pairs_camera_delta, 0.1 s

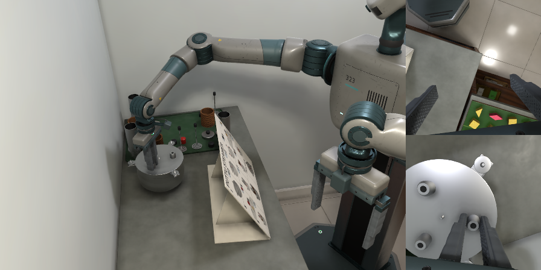R -195 114 1451, 6 81 58, -38 56 -74, 23. L 305 192 828, 6 81 58, 57 45 -69, 128. Base. Camera 1050, -5 -81 -58

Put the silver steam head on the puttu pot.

R: position x=+6 y=+1 z=+1 rotation rx=+0.2 ry=+0.0 rz=-0.1 grip=-23 | L: position x=+0 y=+0 z=+0 | base forward=+0 left=+0 turn_left=+0.0
